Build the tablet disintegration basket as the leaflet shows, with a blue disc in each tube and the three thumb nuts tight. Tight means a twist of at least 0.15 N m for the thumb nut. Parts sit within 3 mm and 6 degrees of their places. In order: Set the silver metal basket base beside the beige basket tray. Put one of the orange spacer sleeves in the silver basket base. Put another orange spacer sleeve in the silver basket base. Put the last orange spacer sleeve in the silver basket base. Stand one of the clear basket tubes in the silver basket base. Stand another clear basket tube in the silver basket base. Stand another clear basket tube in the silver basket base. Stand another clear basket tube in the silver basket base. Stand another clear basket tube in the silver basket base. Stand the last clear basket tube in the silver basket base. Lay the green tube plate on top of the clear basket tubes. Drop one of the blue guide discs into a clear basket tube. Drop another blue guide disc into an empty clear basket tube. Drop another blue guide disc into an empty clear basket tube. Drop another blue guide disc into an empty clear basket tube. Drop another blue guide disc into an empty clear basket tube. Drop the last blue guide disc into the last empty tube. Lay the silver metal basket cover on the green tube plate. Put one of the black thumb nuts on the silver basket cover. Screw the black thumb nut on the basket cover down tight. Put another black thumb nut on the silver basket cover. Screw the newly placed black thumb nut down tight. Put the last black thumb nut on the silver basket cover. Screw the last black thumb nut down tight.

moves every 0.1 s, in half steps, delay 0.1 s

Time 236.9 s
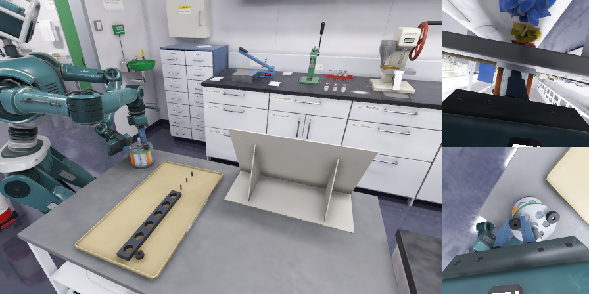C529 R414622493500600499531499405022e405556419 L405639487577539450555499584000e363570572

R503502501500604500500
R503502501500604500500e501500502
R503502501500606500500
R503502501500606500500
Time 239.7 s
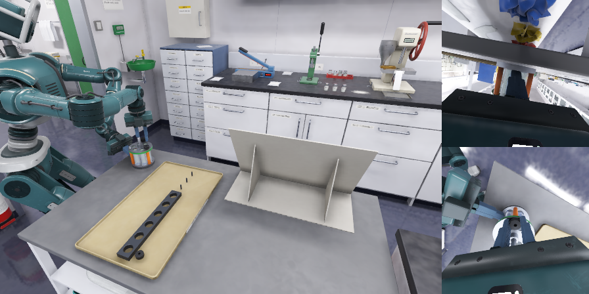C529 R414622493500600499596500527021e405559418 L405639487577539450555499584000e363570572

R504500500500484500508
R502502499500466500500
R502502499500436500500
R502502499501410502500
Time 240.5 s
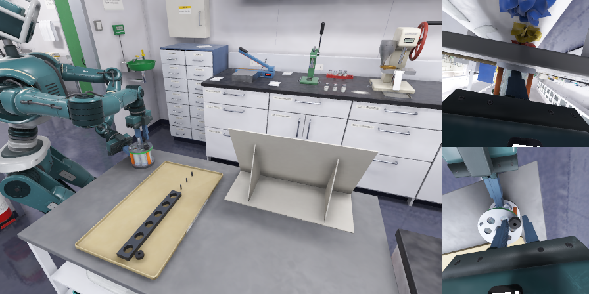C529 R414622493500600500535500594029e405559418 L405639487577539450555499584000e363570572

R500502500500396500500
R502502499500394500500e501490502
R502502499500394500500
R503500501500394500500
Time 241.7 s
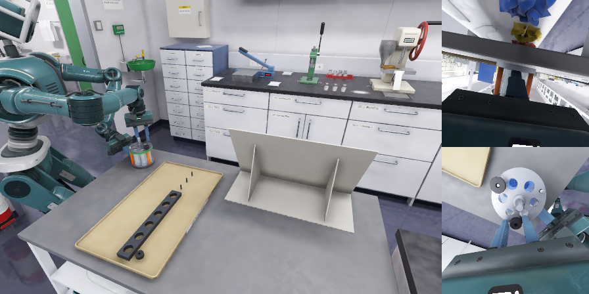C529 R414622493500600500408500461029e405557419 L405639487577539450555499584000e363570572

R503502501500394500500
R503502501500394500500e501494502
R502502499500396500500
R502502499500396500500
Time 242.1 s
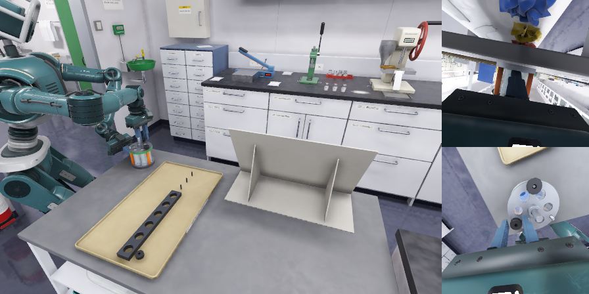C529 R414622493501600500471500404029e405556418 L405639487577539450555499584000e363570572

R502502499498394501500
R503502501498394501500
R501502502500394500500e503496501
R502502499501394502500
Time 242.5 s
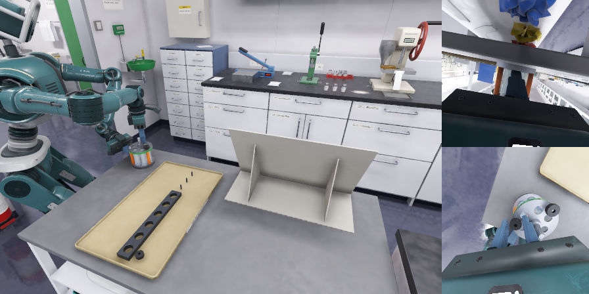C529 R414622493501600500547499412029e405556419 L405639487577539450555499584000e363570572

R502500499501396502500
R502500499500404500500
R502502499500438500500
R503502501500476500500
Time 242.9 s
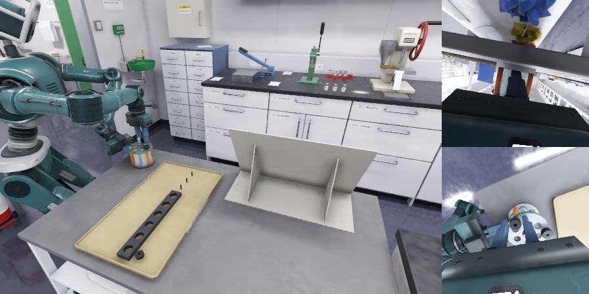C529 R414622493500600500590500456029e405556418 L405639487577539450555499584000e363570572

R503502501
hold
R502502499500504500485
R502502499500516500500
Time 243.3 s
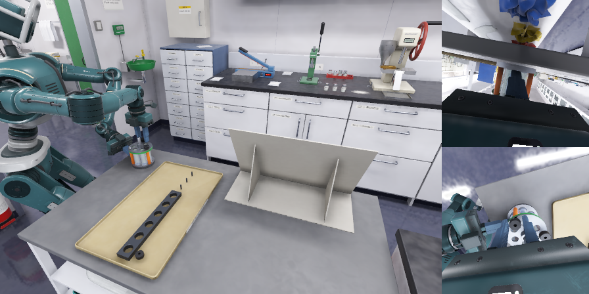C529 R414622493500600500591500459029e405556419 L405639487577539450555499584000e363570572

R502502499500534500500e503496501
R503502501500564500500
R503502501500590500500
R503502501500602500500
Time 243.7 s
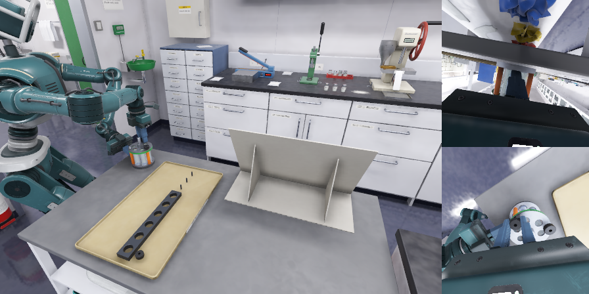C529 R414622493501600500565500424022e405556419 L405639487577539450555499584000e363570572

R502502499500604500490e501498502
R503502501500606500500
R503502501500606500500
R503502501500604500500
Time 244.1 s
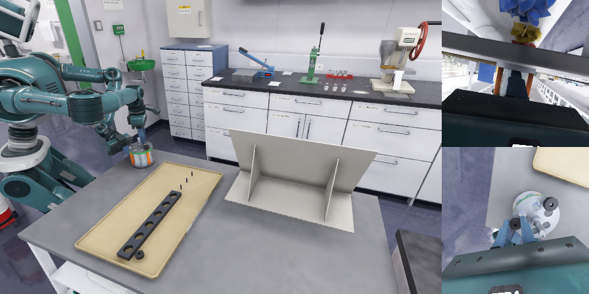C529 R414622492501600500493500400022e405557419 L405639487577539450555499584000e363570572

R503502501500604500500e502496499
R503502501500606500500
R503502501500606500500
R503502501500606500500
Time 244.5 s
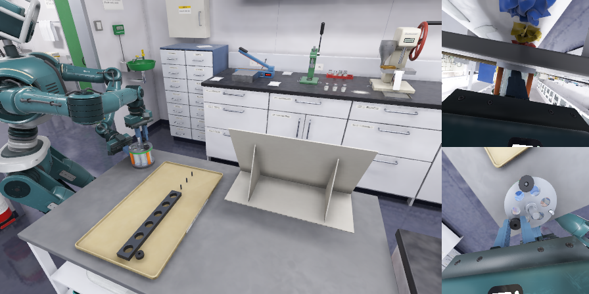C529 R414622492500600499432500427022e405556419 L405639487577539450555499584000e363570572

R503502501500606500500
R504502503500606500500
R504502503500606500500e501500502
R504502503502604499500
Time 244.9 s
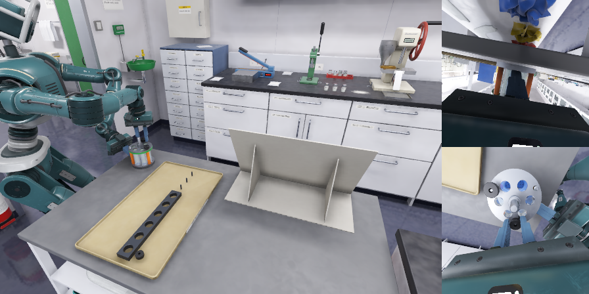C529 R414622492500600499400500506022e405557419 L405639487577539450555499584000e363570572

R504502503502604499500
R504502503500606500500
R504502503500606500500e501498502
R505502502500606500500
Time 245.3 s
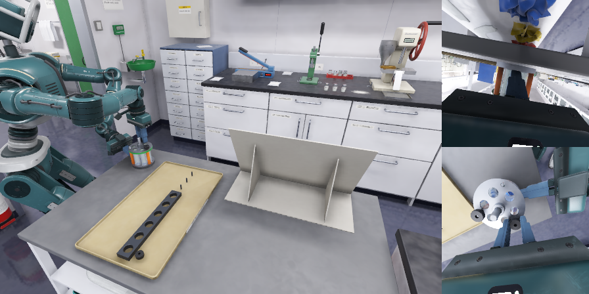C529 R414622492500600499433500574022e405558418 L405639487577539450555499584000e363570572

R505502502500606500500
R505502502499606498500
R505502502499606498500
R505502502499606498500
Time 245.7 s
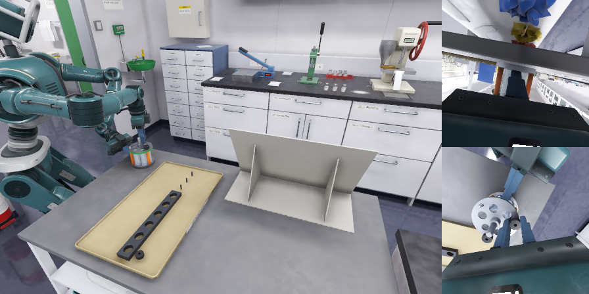C529 R414622492500600499494501600022e405558418 L405639487577539450555499584000e363570572

R505502502502604499500e500496500
R504502500500604500500
R504502500500606500500
R504502500499606498500
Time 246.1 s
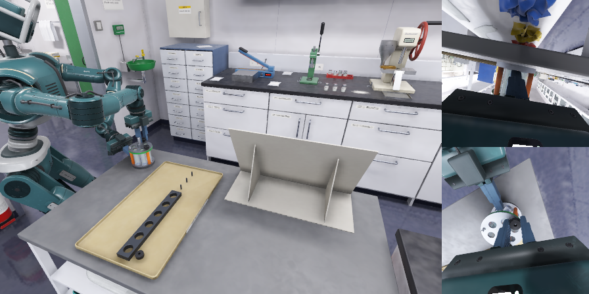C529 R414622493500600500573500568022e405559418 L405639487577539450555499584000e363570572

R504502500499598498500
R504502500500562500500
R504502500500524500500
hold
